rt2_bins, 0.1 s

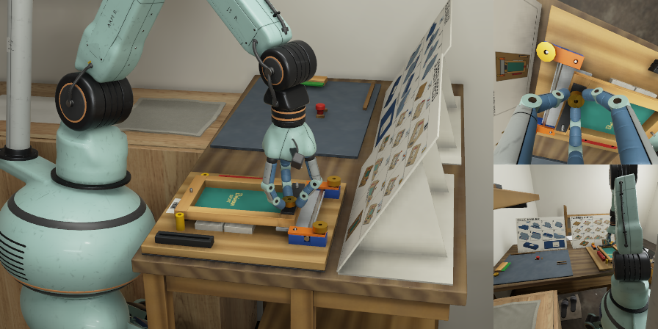R 55 -455 79, 0 0 -100, -38 93 0, 23, tips 0 -19 147, 16 11 147, -18 10 147. Base. Camera -911 -1355 766, 63 65 -42, 71 -70 -3

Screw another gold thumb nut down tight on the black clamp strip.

0 128 128 128 128 128 172 201 128 128 128 128 128 128 128 128 128 128 128 128
